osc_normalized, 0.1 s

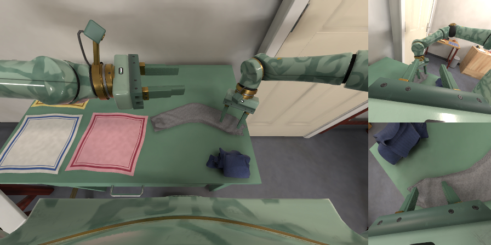R 436 -184 819, -39 18 -90, 43 90 0, 59. L 389 19 1084, 22 -96 -17, -97 -23 1, 52. Base. Head 0 60. Camera 155 0 1302, 50 0 -87, 0 -100 0

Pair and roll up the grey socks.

[0.003, -0.002, -0.033, 0.000, 0.000, 0.000, -0.08, 0.000, 0.000, 0.000, 0.000, 0.000, 0.000, 0.05, 0.000, 0.000, 0.000, 0.000, 0.000]
